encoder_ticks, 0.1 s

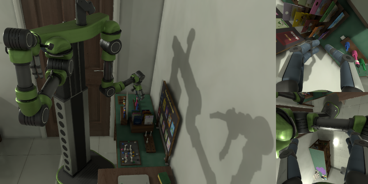R joints 58 78 109 4 108 -3, 188 -404 1668, -23 36 -90, 56 -71 -42, 126, tips 0 -75 146, 12 74 147, -12 74 147. L joints 75 -9 108 -14 -98 -88, 201 530 948, 44 -6 -90, -88 20 -44, 13, tips 0 16 146, 12 -15 147, -12 -15 147. Torso joints 797. Base. Camera 1021 -940 2165, -42 71 -56, 83 55 9
2707,2933,3293,2092,3274,2009,126,0,-75,146,12,74,147,-12,74,147,2897,1942,3280,1887,937,1045,13,0,16,146,12,-15,147,-12,-15,147,797,0,0,2048

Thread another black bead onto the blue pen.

2707,2933,3293,2092,3274,2009,126,0,-75,146,12,74,147,-12,74,147,2805,1892,3340,1965,839,1365,14,0,15,146,12,-15,146,-12,-14,147,797,0,0,2048
